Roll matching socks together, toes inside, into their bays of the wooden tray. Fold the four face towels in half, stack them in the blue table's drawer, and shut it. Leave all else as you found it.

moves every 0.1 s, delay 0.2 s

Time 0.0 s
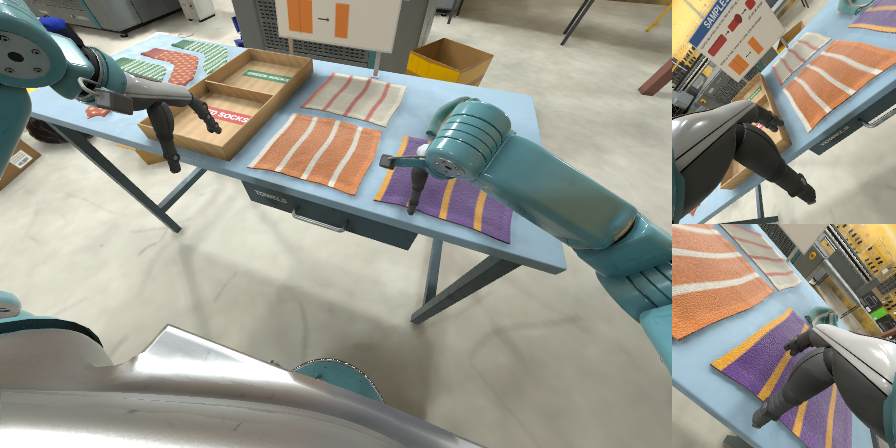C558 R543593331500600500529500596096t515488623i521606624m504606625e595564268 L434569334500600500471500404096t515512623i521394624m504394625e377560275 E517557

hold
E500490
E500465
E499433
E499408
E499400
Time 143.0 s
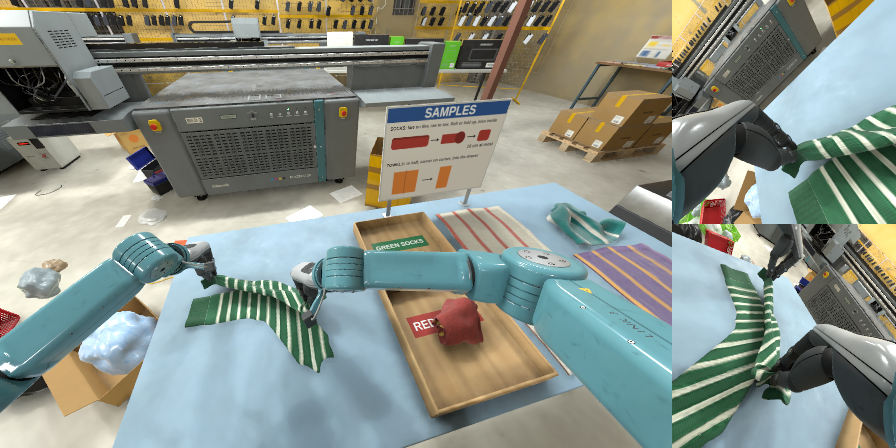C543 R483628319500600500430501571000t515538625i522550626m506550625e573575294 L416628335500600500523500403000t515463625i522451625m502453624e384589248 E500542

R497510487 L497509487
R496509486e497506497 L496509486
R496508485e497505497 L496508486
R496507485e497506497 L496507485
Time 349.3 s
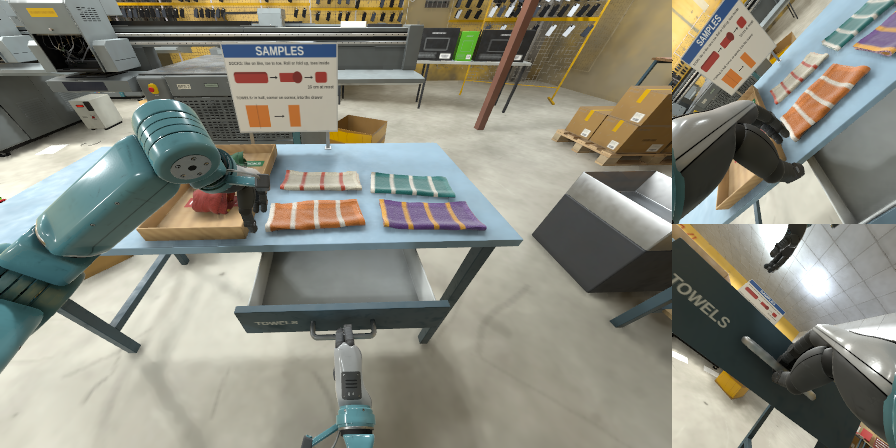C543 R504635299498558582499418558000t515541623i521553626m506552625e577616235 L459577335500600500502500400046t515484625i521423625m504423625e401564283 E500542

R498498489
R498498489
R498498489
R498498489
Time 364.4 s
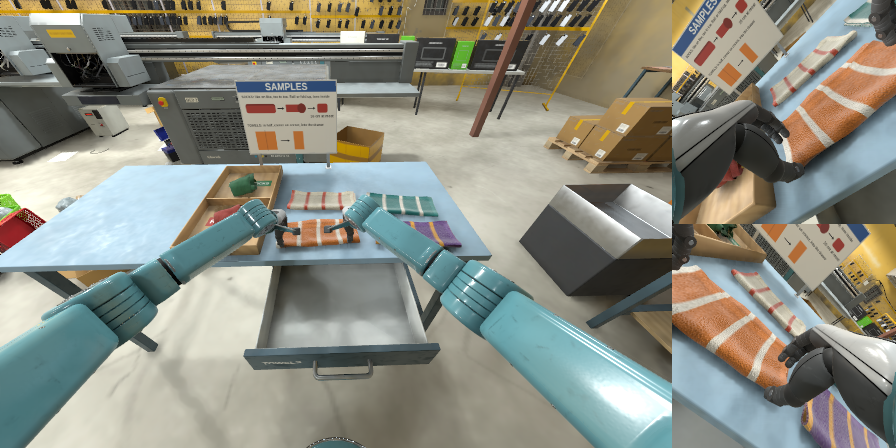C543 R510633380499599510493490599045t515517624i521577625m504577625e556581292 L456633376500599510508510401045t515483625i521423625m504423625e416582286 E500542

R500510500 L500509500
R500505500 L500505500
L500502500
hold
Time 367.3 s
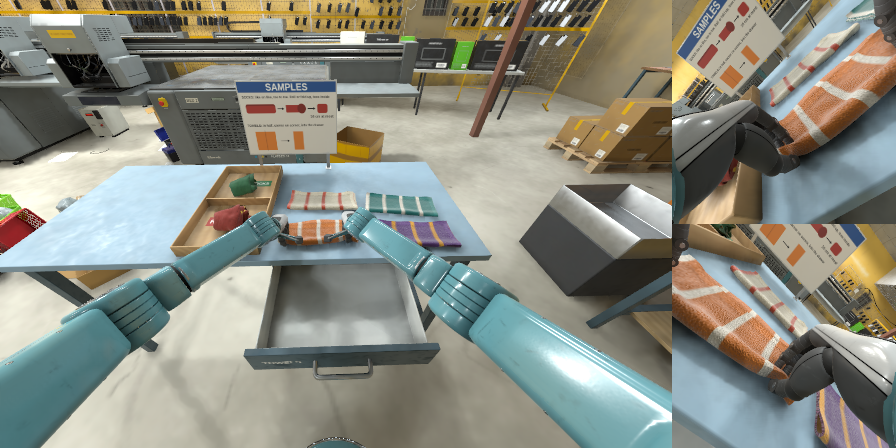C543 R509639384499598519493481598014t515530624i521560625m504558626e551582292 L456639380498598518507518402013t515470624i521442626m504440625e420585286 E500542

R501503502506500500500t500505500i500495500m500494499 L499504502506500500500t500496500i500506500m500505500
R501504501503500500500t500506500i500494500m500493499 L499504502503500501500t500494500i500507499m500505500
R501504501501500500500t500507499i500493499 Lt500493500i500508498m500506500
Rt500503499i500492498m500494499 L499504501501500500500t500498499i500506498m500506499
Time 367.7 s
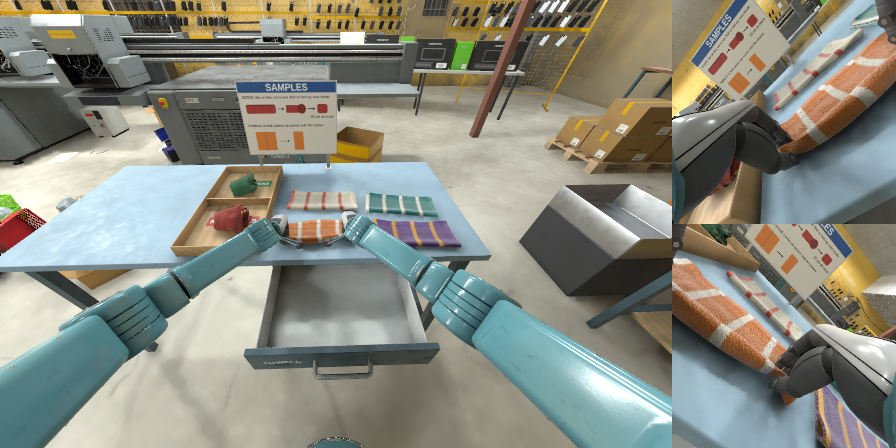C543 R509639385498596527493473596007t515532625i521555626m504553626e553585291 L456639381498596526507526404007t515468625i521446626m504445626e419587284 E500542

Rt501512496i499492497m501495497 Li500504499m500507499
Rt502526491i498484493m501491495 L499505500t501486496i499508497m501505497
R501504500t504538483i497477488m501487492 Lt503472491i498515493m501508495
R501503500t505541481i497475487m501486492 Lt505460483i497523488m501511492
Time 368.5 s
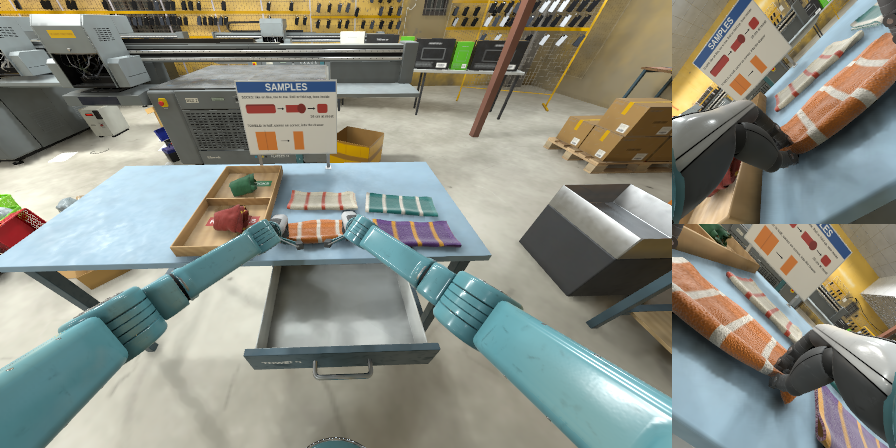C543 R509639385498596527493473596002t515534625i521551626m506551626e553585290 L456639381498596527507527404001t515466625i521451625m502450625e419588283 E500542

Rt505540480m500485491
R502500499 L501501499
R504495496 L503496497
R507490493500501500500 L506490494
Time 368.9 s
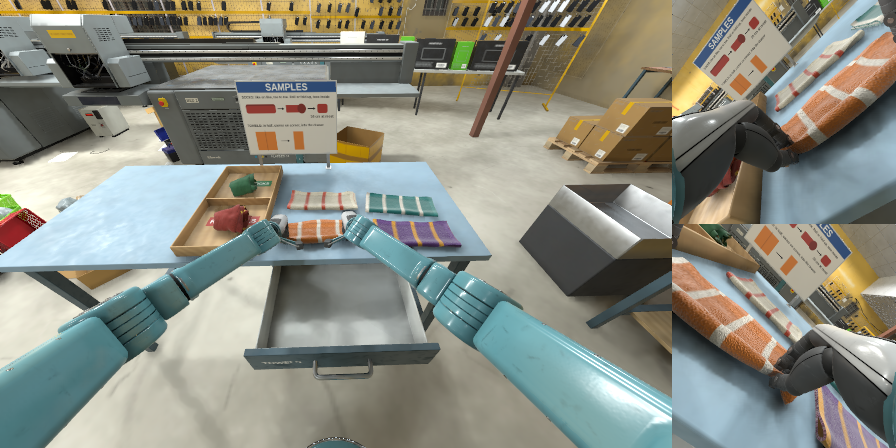C543 R509639385498596527493473596002t515534625i521552626m505551626e553585290 L456639380498596527507527404001t515466625i521450625m504450625e419588283 E500542

R511485488i497474487 L509485491
R513486484501501500500 L513486487500501500500
R515489482 L515490485
R516493480500501500500m501485492 L515493483500501500500
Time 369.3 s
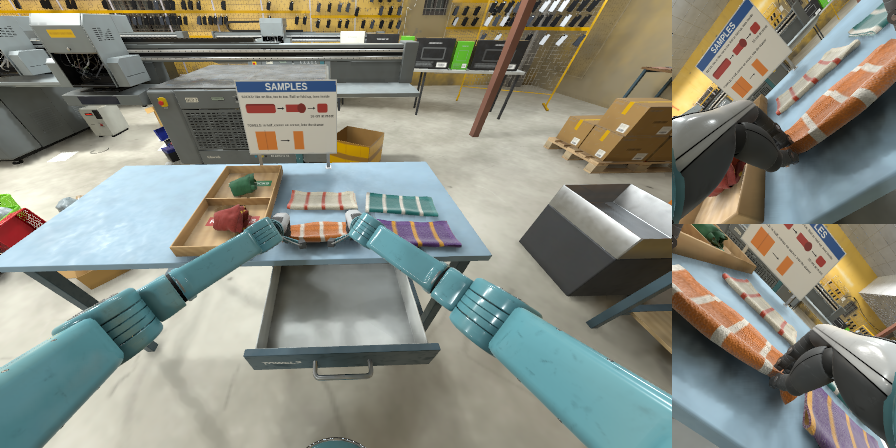C543 R513634381498596527494472596002t515534625i521551626m504551626e561588288 L459634377498596527507527404001t515466625i521450625m504450625e417588282 E500542

R517494480499501500500 L516494482500501500500
R516496480499501500500 L516495481
R515497479500501500500t505541480 L516497480499501500500
R513499477500501500500e522506488 L514498479e497503496
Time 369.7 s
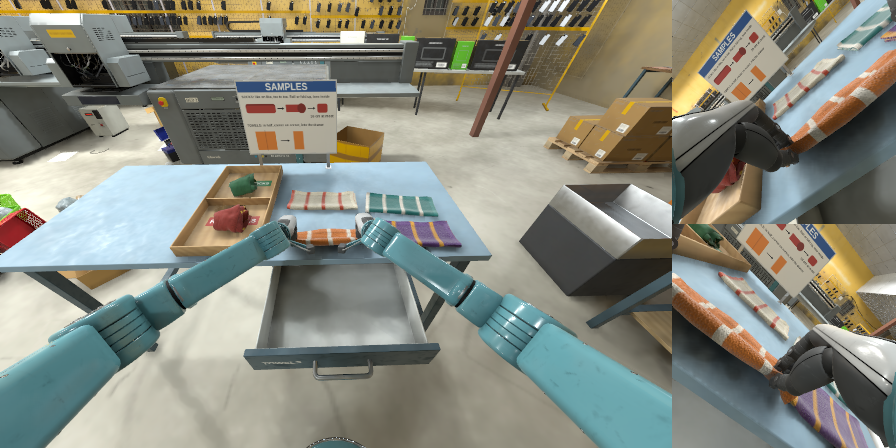C543 R520630372499596528495472596002t515534625i521551626m505551626e572592284 L466631370498596528505528404001t515466625i521450625m504450625e416590281 E500542

R511500476 L511500478500501500500
R510503476 L509503477
R509507476 L508507476
R507510477 L507510477
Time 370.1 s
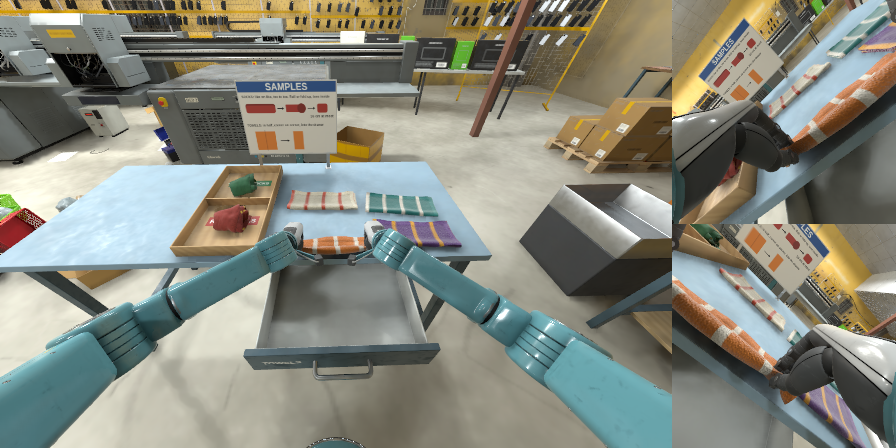C543 R525630362499596528496472596002t515534625i521551626m505551627e582595278 L472630360499596527504527404001t515466625i521450625m504450625e416592278 E500542

R505512478 L506512477
R504514479 L504514478
R502516479 L503516479
R502518482 L502518482
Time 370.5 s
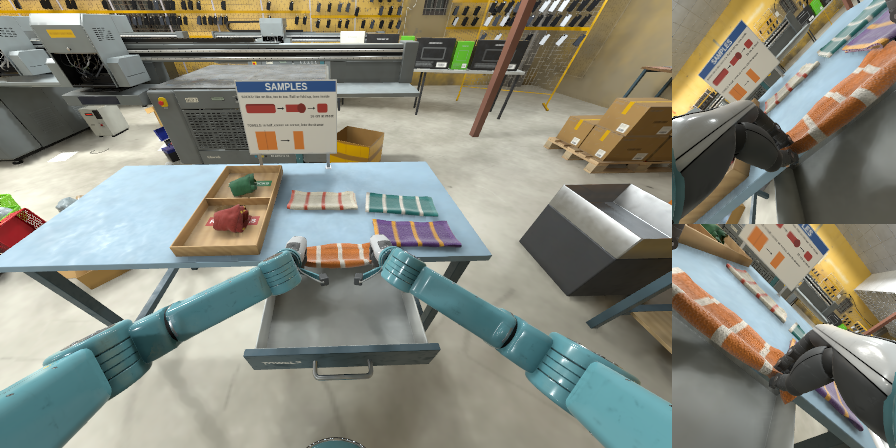C543 R528634352499596528496472596002t515534625i521551626m505551627e588599271 L475635350499596527504527404001t515466625i521451625m504450625e415596274 E500542

R501519485e504505489 L501519485e498506492
R501517489e503503492 L500517489
R501513493 L500512494
R500508497 L500508497
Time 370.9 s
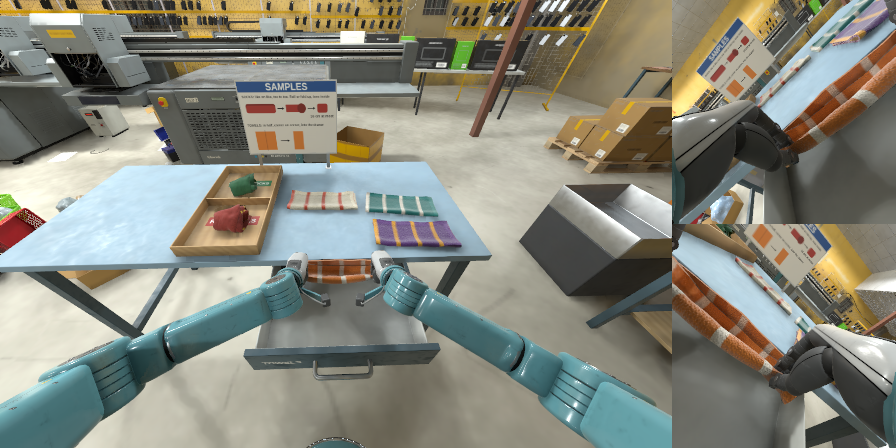C543 R529643344499596528496472596002t515534625i521551626m505551627e590602265 L476643342499596527504527404001t515466625i521451625m504450625e413600268 E500542

R500503499
hold
hold
hold
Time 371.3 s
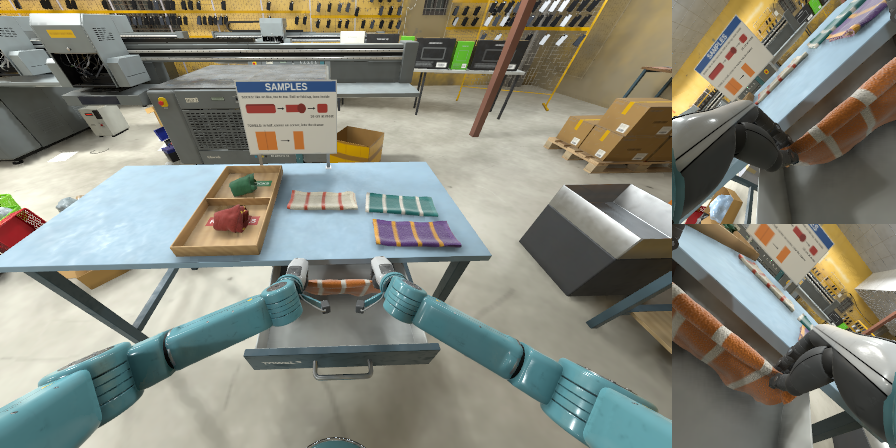C543 R529645344499596528496472596002t515534625i521551626m505551627e590603264 L476645342499596527504527404001t515466625i521451625m504450625e414601267 E500542

hold
hold
hold
hold
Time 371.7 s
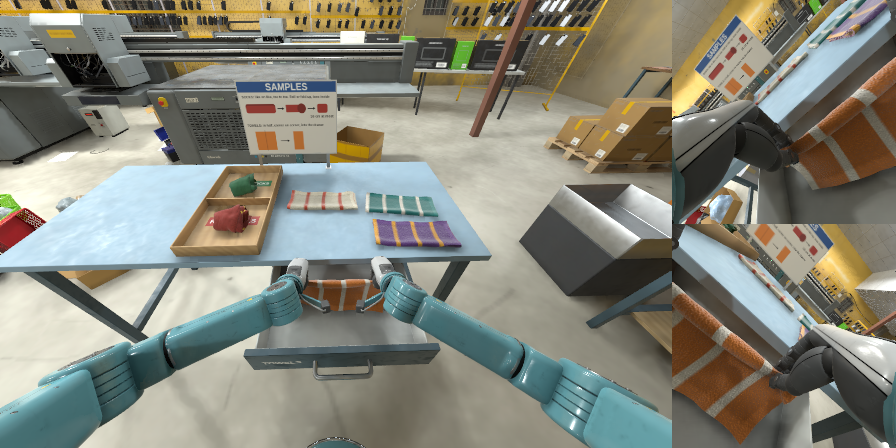C543 R529645344499596528496472596002t515534625i521551626m505551627e590603264 L476645342499596527504527404001t515466625i521450625m504450625e414601267 E500542

L500500499
hold
L500500500
hold
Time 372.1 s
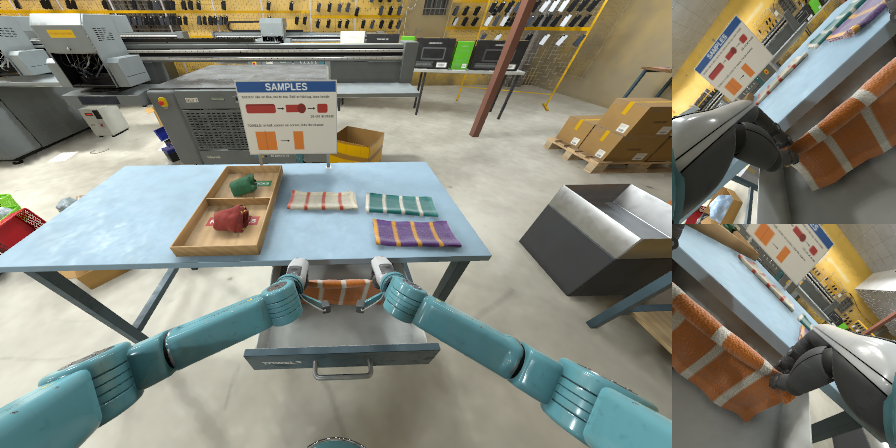C543 R529645344499596528496472596002t515534625i521551626m505551627e590603264 L476645342499596527504527404001t515466625i521450625m504450625e414601267 E500542

hold
hold
hold
hold
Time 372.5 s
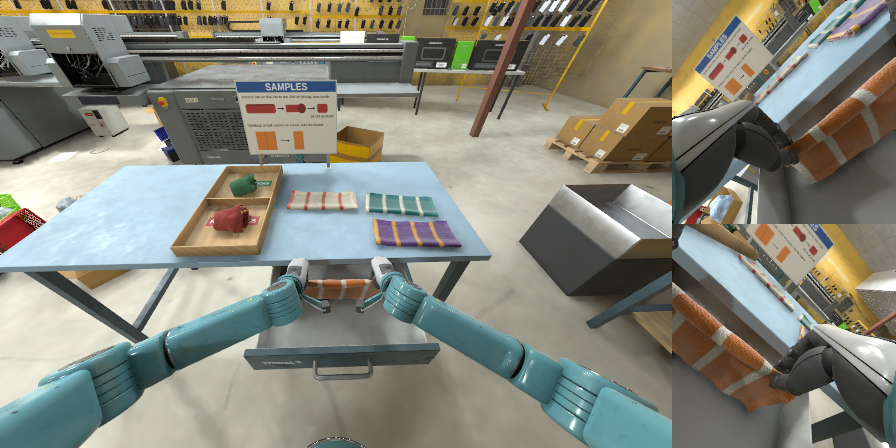C543 R529645344499596528496472596002t515534625i521551626m505551627e590603264 L476645342499596527504527404001t515466625i521450625m504450625e414601267 E500542

hold
hold
hold
hold
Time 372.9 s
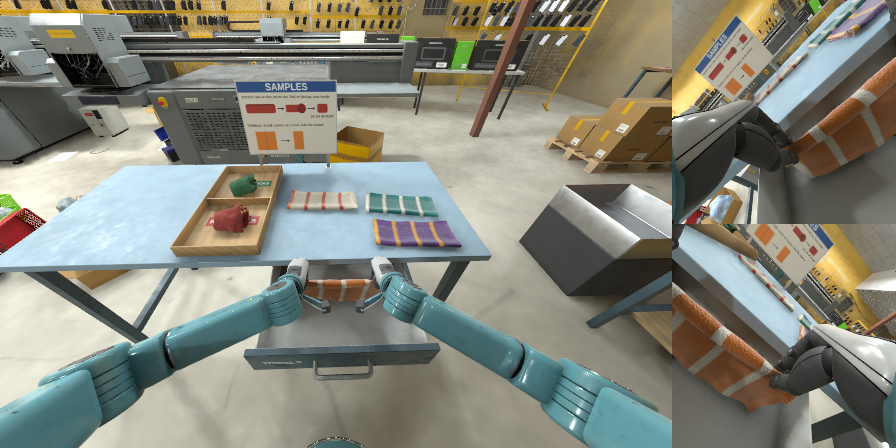C543 R529645344499596528496472596002t515534625i521551626m505551627e590603264 L476645342499596527504527404001t515466625i521450625m504450625e414601267 E500542

hold
hold
hold
hold
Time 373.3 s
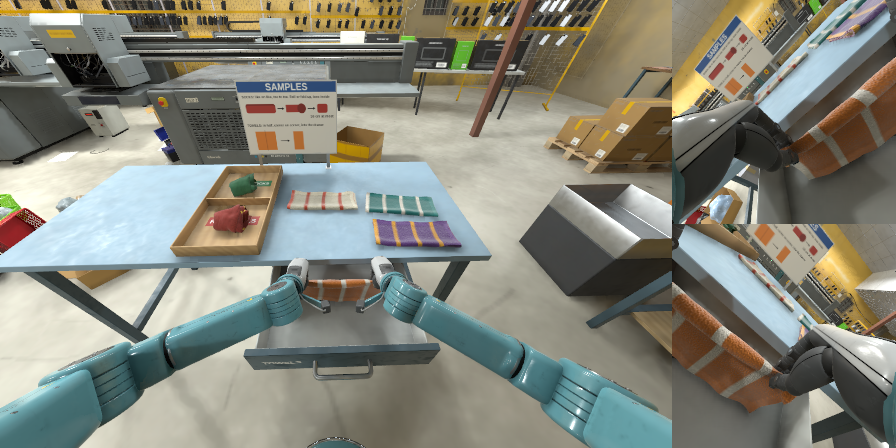C543 R529645344499596528496472596002t515534625i521551626m505551627e590603264 L476645342499596527504527404001t515466625i521450625m504450625e414601267 E500542

hold
hold
hold
hold
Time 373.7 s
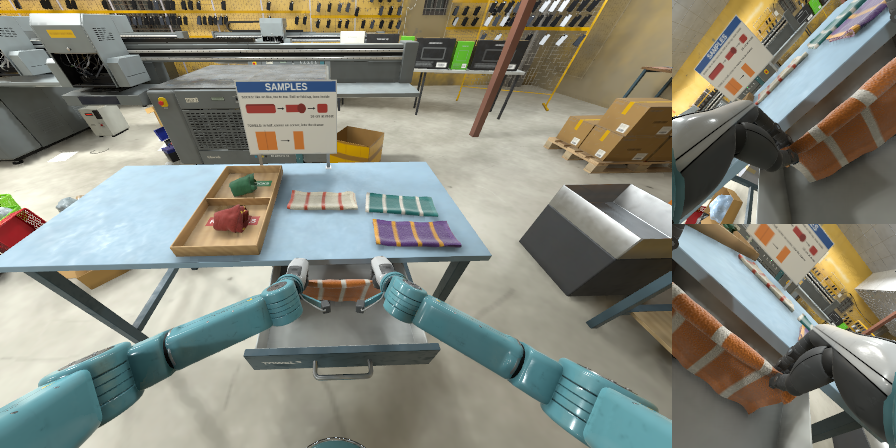C543 R529645344499596528496472596002t515534625i521551626m505551627e590603264 L476645342499596527504527404001t515466625i521450625m504450625e414601267 E500542

hold
hold
hold
hold
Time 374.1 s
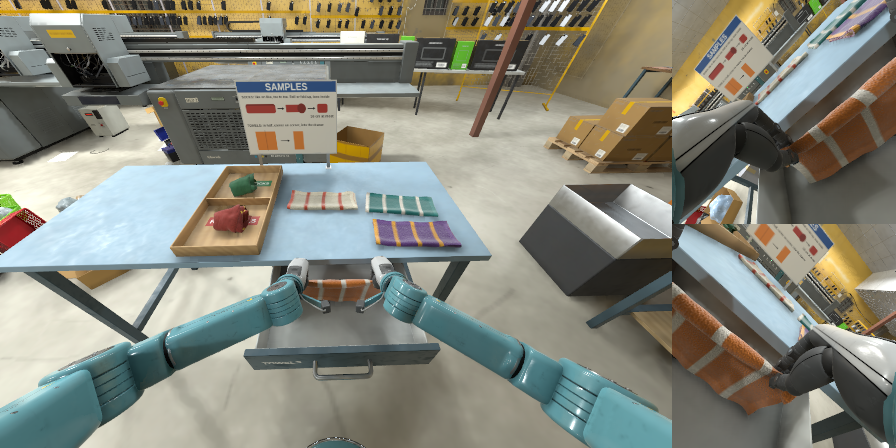C543 R529645344499596528496472596002t515534625i521551626m505551627e590603264 L476645342499596527504527404001t515466625i521450625m504450625e414601267 E500542

hold
hold
hold
hold
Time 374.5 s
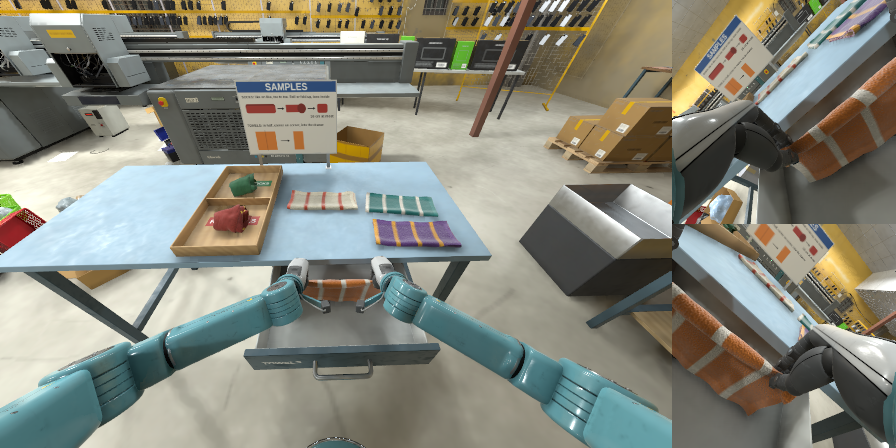C543 R529645344499596528496472596002t515534625i521551626m505551627e590603264 L476645342499596527504527404001t515466625i521450625m504450625e414601267 E500542

hold
hold
hold
hold
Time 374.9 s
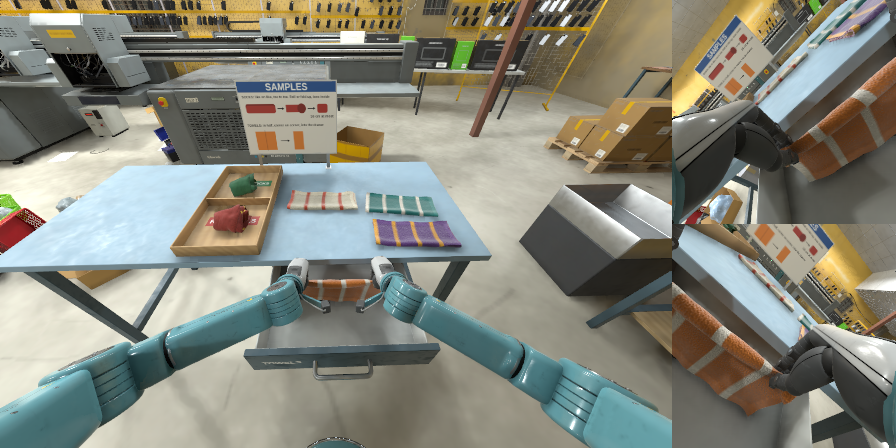C543 R529645344499596528496472596002t515534625i521551626m505551627e590603264 L476645342499596527504527404001t515466625i521450625m504450625e414601267 E500542

hold
R500498504501500500500 L500497503501500500500
R500496508502500500500 L501495508502500500500
R500495513503500500500 L501495513503501500500
R500496516503500500500 L501497516504501500500
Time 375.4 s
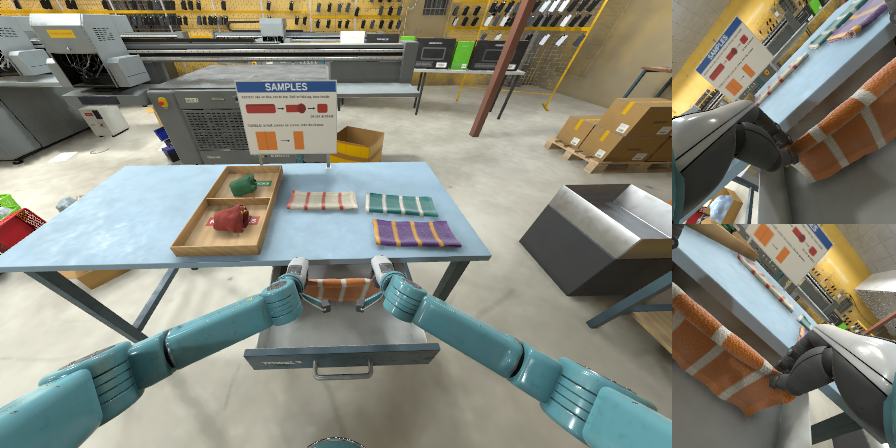C543 R529644345499596528496472596002t515534625i521551626m505551627e590603264 L476644343499596528504528404001t515466625i521450625m504450625e414601268 E500542

R500500516504500500500 L500500515504500500500
R500504512 L499503512504500500500
R500508501502500500500 L500508501
R500510491 L501511491
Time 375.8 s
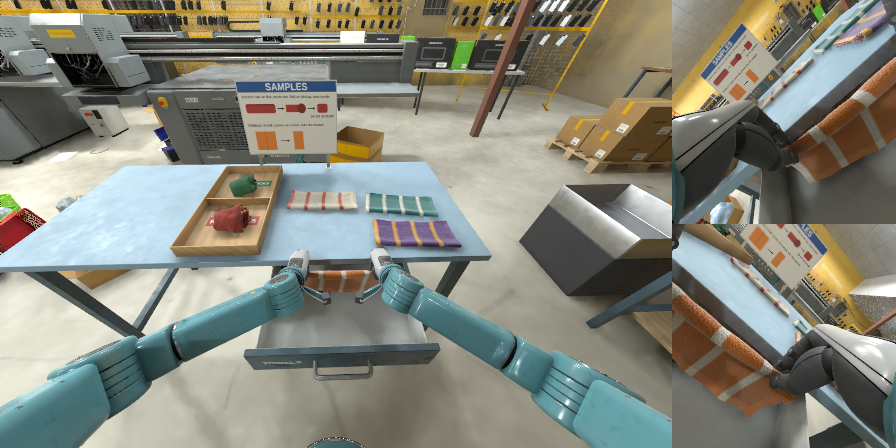C543 R529644351499594533496467594002t515534625i521551626m505551627e588602266 L476643349499594533504533406001t515466625i521450625m504450625e416600269 E500542

R500510484500500500500 L501510484
R500507481499500500500 L500506482499500500500
R501505481498500500500e507502492 L500505481498500500500e494502494
R501505482497500500500e507501494 L500505481497500500500
